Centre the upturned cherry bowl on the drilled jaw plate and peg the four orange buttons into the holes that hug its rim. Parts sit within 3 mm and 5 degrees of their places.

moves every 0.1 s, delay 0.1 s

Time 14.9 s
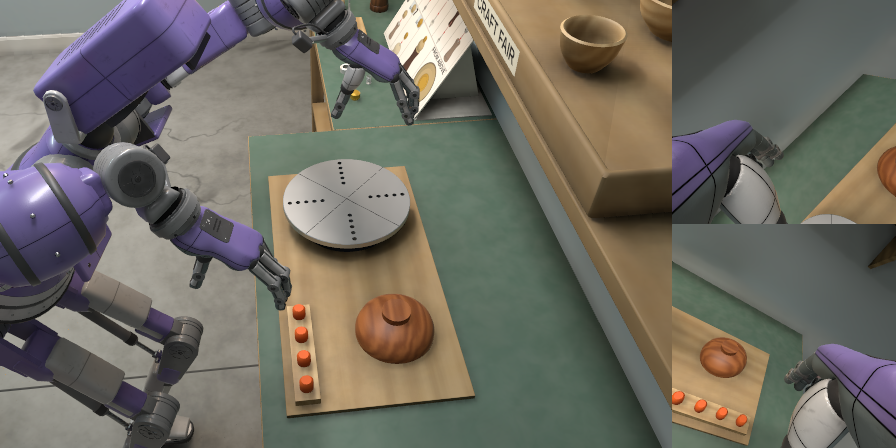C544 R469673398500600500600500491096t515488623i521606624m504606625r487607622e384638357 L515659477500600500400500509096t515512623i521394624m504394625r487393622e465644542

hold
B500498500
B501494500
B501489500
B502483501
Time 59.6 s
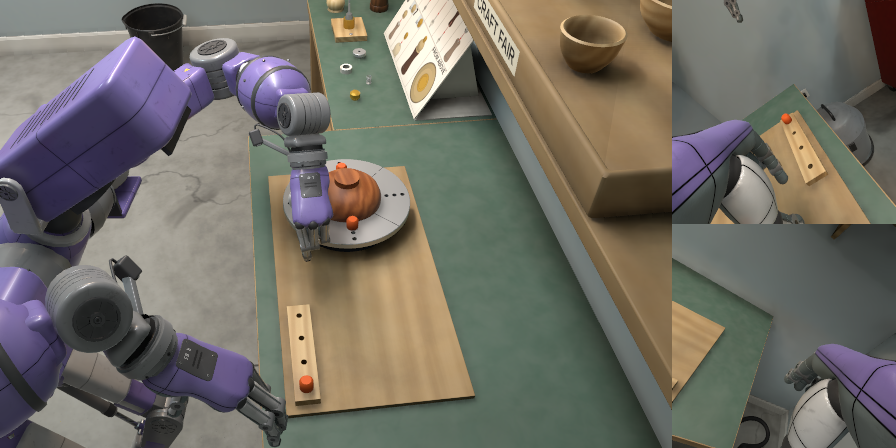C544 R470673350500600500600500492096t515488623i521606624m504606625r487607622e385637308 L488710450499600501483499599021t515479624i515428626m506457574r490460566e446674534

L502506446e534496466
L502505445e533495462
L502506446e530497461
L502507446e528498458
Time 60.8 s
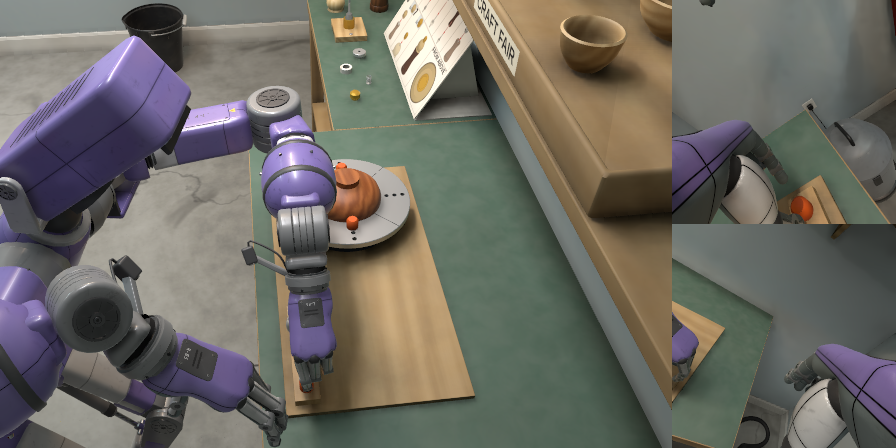C544 R470673350500600500600500492096t515488623i521606624m504606625r487607622e385637308 L490722396500600500483500599021t515479624i515428626m506457574r490460566e474675493

hold
hold
hold
L500506501t500495500i500506500
L501512502
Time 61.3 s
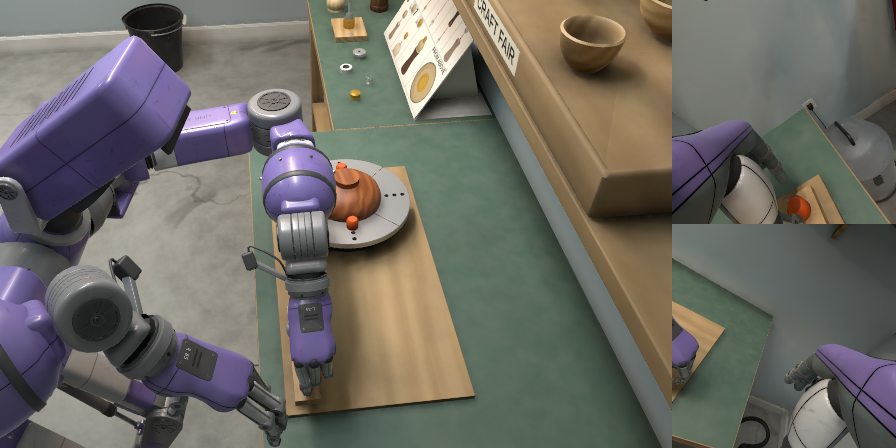C544 R470673350500600500600500492096t515488623i521606624m504606625r487607622e385637308 L490723396500600500483500599021t515478624i515428626m506457574r490460566e474676493

L501513502t500495500i500507500
L500510501t500496500i500507500
L500506500t500496500i500507500
L500503500t500496500i500507500
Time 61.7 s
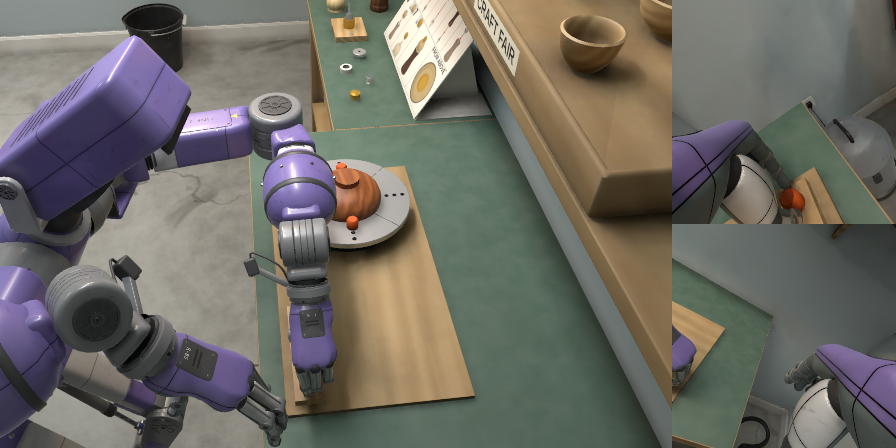C544 R470673350500600500600500492096t515488623i521606624m504606625r487607622e385637308 L490728397500600500483500599011t515472624i515436626m506457574r490460566e474678494

Lt500498499i500505498
Lt501492498i502509497m500500498r500500498
Lt501487496i502514495m500500497r500500497
L500499500t501485496i502514495r500500497
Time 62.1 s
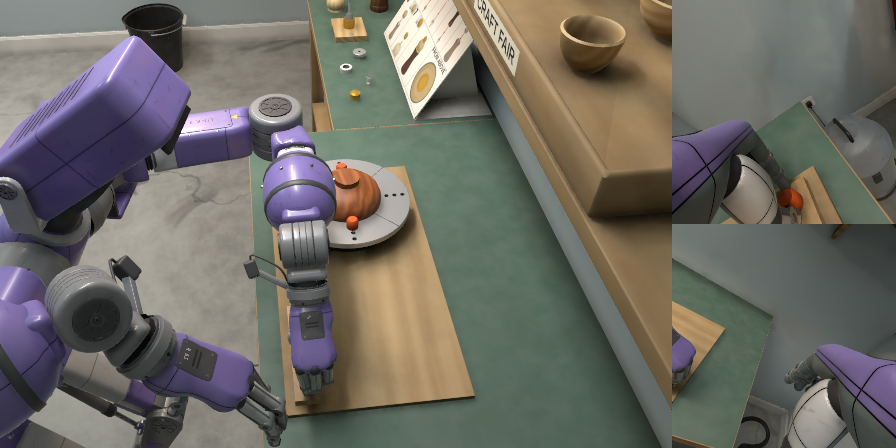C544 R470673350500600500600500492096t515488623i521606624m504606625r487607622e385637308 L490728397500600500483500599009t515472624i516439626m506457573r490460565e474678494

L500493500i502515495m500500497r500500497e500493500
L501486502m500500497r500500497e499488503
L504479511t502485496m500500497r500500497
L508475523m500500497r500500497
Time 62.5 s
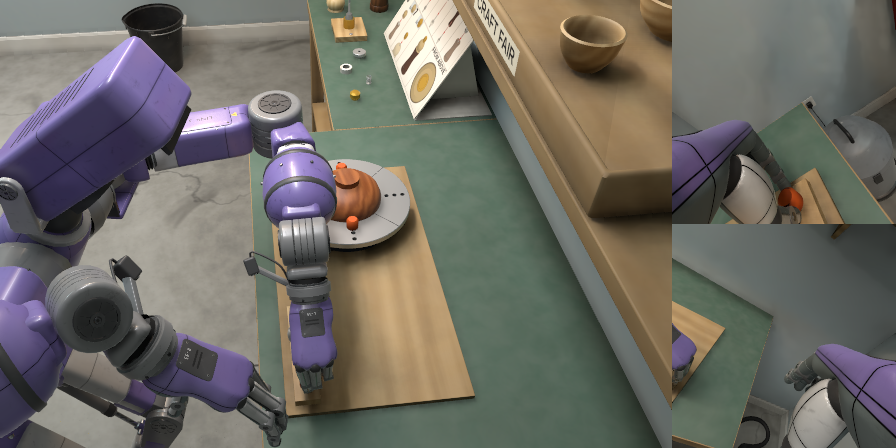C544 R470673350500600500600500492096t515488623i521606624m504606625r487607622e385637308 L490725397500600500483500599009t514471624i515440625m506456570r490460561e474675495

L512478536
L515483546m500500497r500499498
L517489551
L518491552m500500497r500499498e481501534
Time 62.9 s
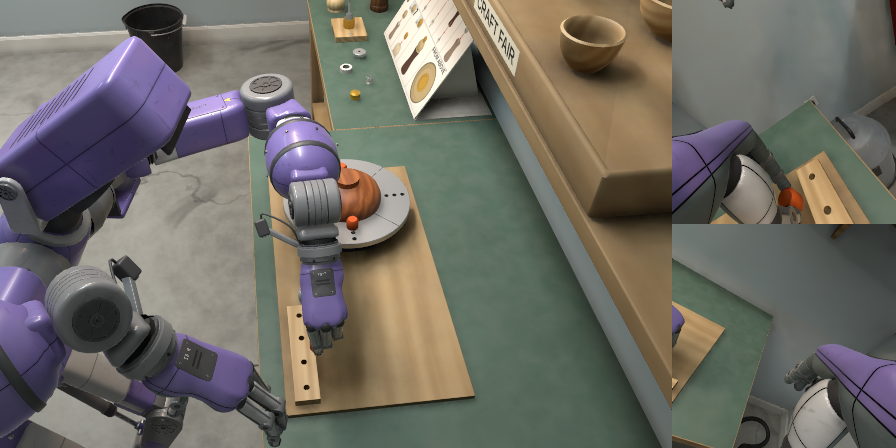C544 R470673350500600500600500492096t515488623i521606624m504606625r487607622e385638308 L495716413500600500483500599009t515471624i515439626m506456566r490459558e468674509

L518492552e480501532
L518492552e481499527
L518493551m500499498r500498499
L519492552
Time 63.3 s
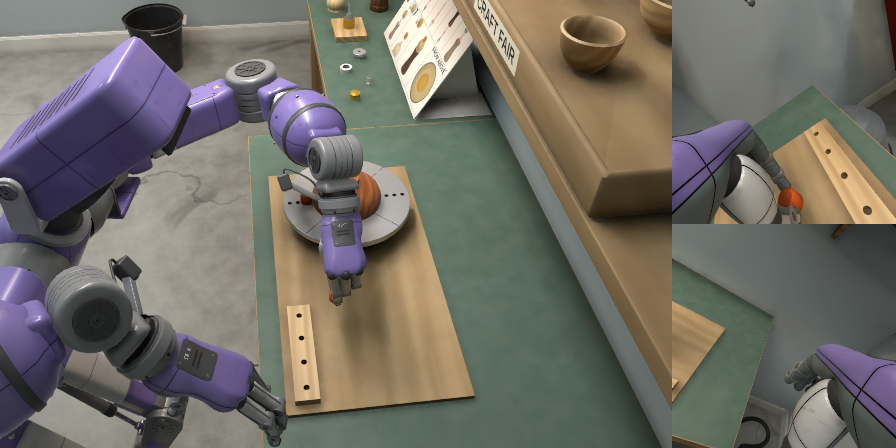C544 R470673350500600500600500492096t515488623i521606624m504606625r487607622e385638308 L502713432500600500483500599009t515471624i515439626m506456564r490459556e462674518

L518492552
L517491551
L517492551
L518492550e489497510
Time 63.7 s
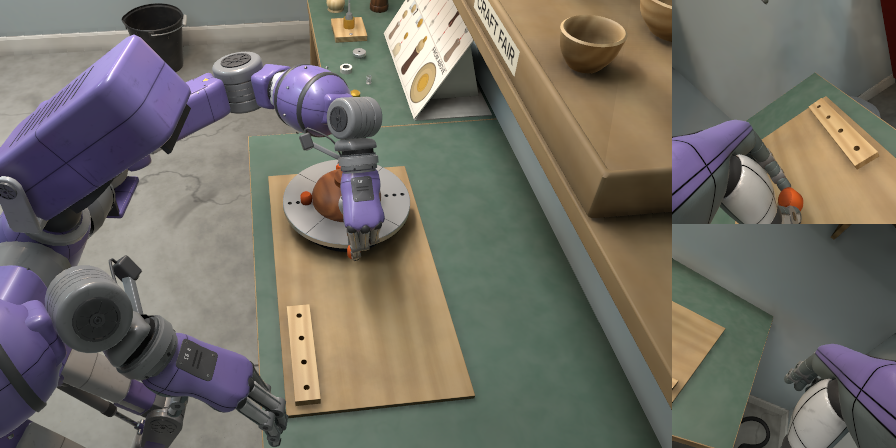C544 R470673350500600500600500492096t515488623i521606624m504606625r487607622e385637308 L509710454500600500483500599009t515471624i515439626m506455563r490457556e455676526

L519492552e492495507
L518492552e495497504
L518492552e498498501
L517494550e503495498
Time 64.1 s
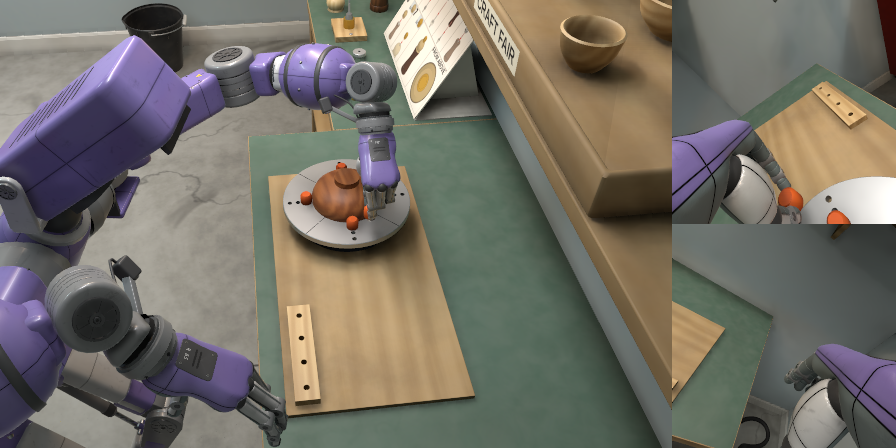C544 R470673350500600500600500492096t515488623i521606624m504606625r487607622e385637308 L517706478500600499483501599009t515471624i515439626m506455563r490457556e451674529

L517499547
L515506541
L511514531
L507521520
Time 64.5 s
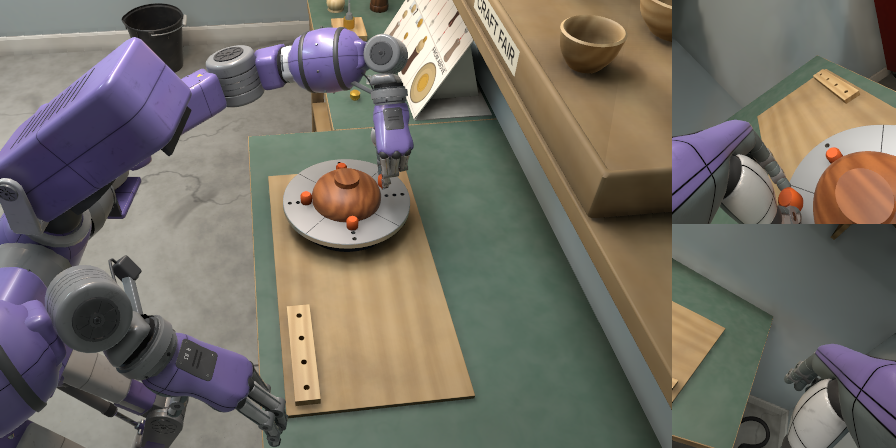C544 R470673350500600500600500492096t515488623i521606624m504606625r487607622e385638308 L524707496500600499483501599009t515471624i515439626m506455563r490457556e453674527

L503520509
L501515503
L500510500
L500506500
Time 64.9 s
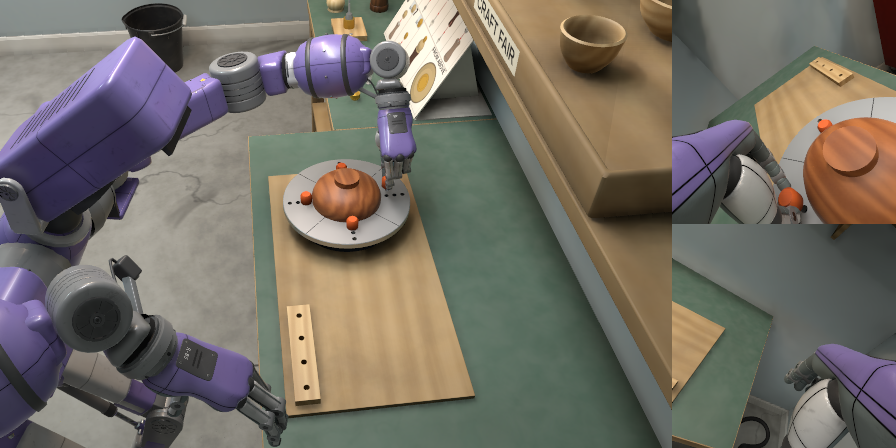C544 R470673350500600500600500492096t515488623i521606624m504606625r487607622e385638308 L525714500500600500483500599009t515471624i515439626m506455563r490457556e453677527

hold
hold
hold
L501500498503500503500
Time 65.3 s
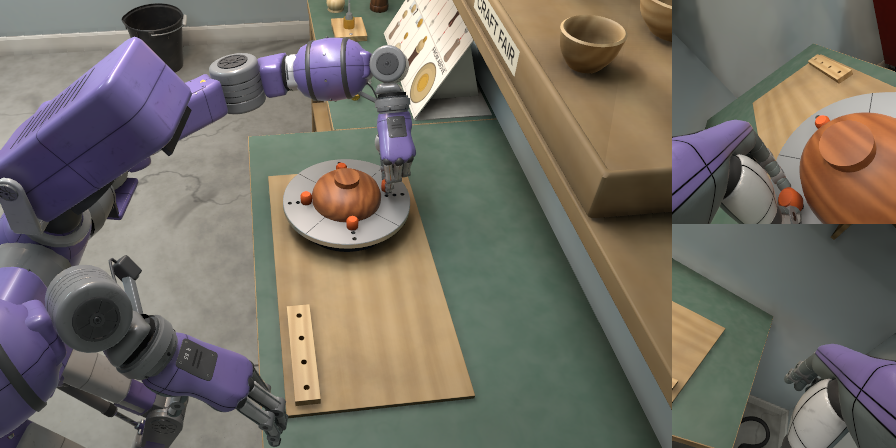C544 R470673350500600500600500492096t515488623i521606624m504606625r487607622e385638308 L525715500500600500483500599009t515471624i515439626m506455563r490457556e453677528

L502500497505500506500
L502501496504500505500
hold
L500503501
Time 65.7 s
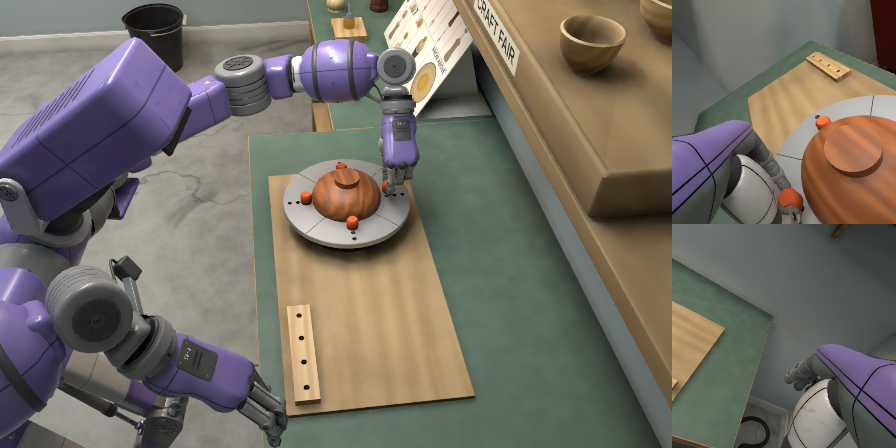C544 R470673350500600500600500492096t515488623i521606624m504606625r487607622e385638308 L526715499494600505483494598009t515471624i515439626m506455563r490457556e456676524

L500505501
L500506500
L500505500
hold
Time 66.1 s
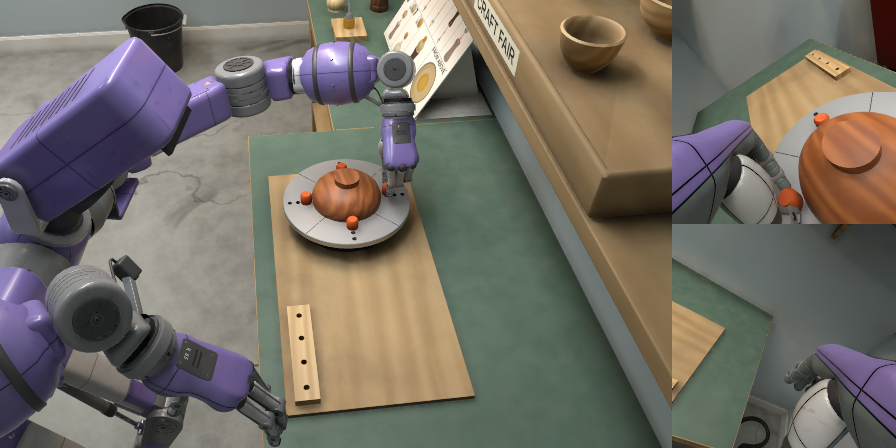C544 R470673350500600500600500492096t515488623i521606624m504606625r487607622e385638308 L526717499494600505483494598009t515471624i515439626m506455563r490457556e456677525

L500502500
L500502500
hold
L500503500t504482494i503517494
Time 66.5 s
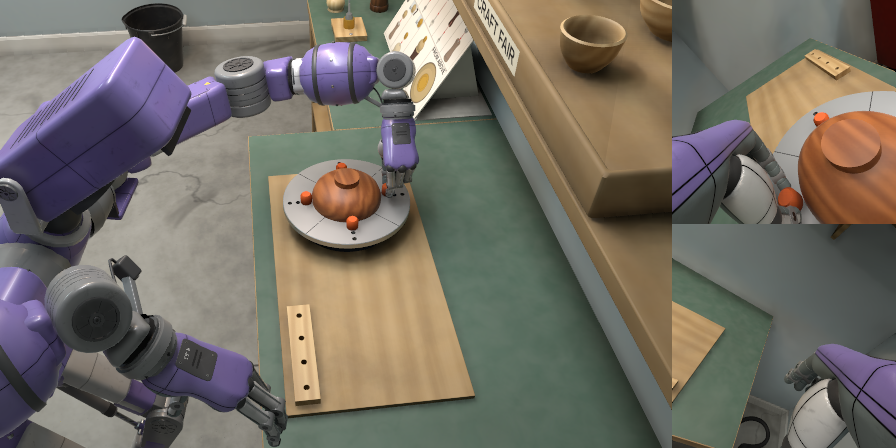C544 R470673350500600500600500492096t515488623i521606624m504606625r487607622e385638308 L526717499494600505483494598009t515471624i515439625m506455563r490457556e456677525

L500506501t505473490i505525489m500500501
L500509501t504472489i505526488
L499510501i505527488
L499511501
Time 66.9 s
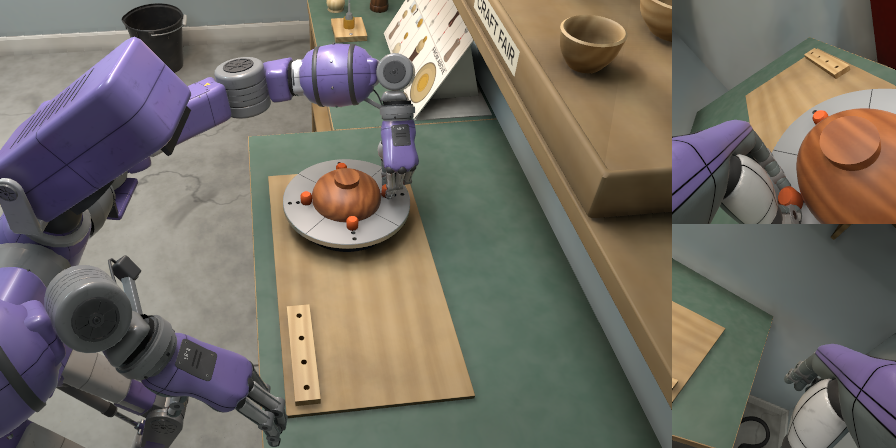C544 R470673350500600500600500492096t515488623i521606624m504606625r487607622e385638308 L526718499494600505483494598008t516470624i516440625m506455563r490457556e456678525

hold
L500507500501500501500
L500505500
L500502500
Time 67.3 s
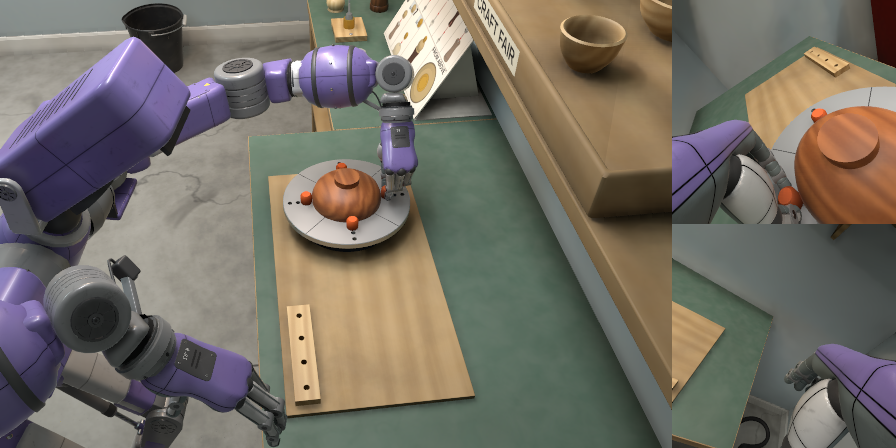C544 R470673350500600500600500492096t515488623i521606624m504606625r487607622e385638308 L525719499494600505483494598008t515470624i516440625m506455563r490457556e456678525

L500500501
L500499500
L500499500
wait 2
Lt502485496i502514495
L500500500t500499500i500501500
Lt500501500i500499500
L500499500t500501500i500499500
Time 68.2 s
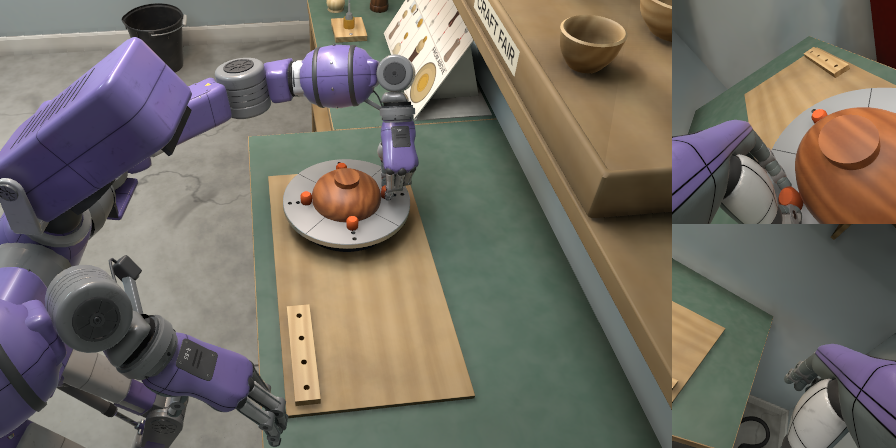C544 R470673350500600500600500492096t515488623i521606624m504606625r487607622e385638308 L525719500494600505483494598010t515472624i516438626m506455563r490457556e456678525

L500497500t500502500i500498500
L500494500t500502500i500498500
L499488500t500508500i499491499m500500502r500502504e500491500
L498482500t500512500i499486499m500501507r500503506
